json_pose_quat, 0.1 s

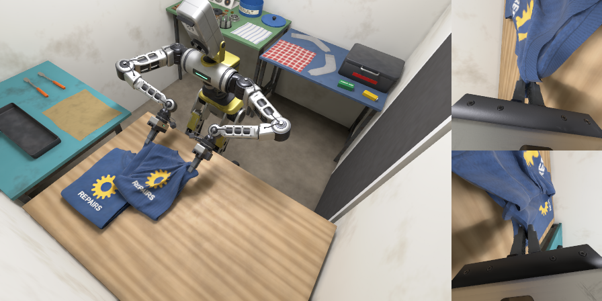R 497 -20 886, 84 3 -54, 54 2 84, 7. L 493 254 896, 84 0 -55, -55 0 -84, 8. Base. Camera 918 663 1841, -52 -30 -80, -59 81 8
{"right": {"position": [0.497, -0.020, 0.886], "rotation": [0.332, 0.610, 0.632, 0.345], "gripper": 0.007}, "left": {"position": [0.493, 0.254, 0.896], "rotation": [0.336, -0.623, 0.622, -0.335], "gripper": 0.008}, "base": [0.000, 0.000, 0.000]}

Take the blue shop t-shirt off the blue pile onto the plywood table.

{"right": {"position": [0.490, -0.010, 0.896], "rotation": [0.332, 0.610, 0.631, 0.345], "gripper": 0.006}, "left": {"position": [0.493, 0.264, 0.897], "rotation": [0.345, -0.632, 0.610, -0.331], "gripper": 0.007}}
